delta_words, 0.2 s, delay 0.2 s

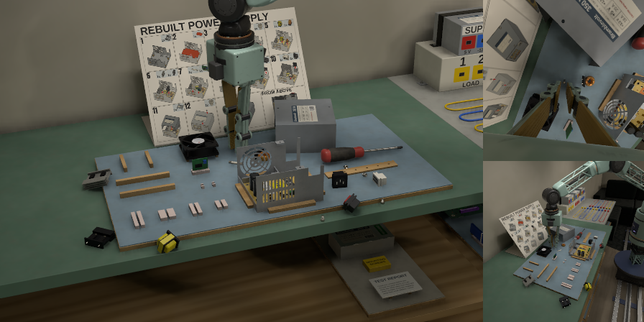R -34 773 1595, 0 100 0, 55 0 -83, 16. Base. Camera 816, -2 46 89, 100 3 0

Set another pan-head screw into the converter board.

R down 8 ccw 1 B500500500
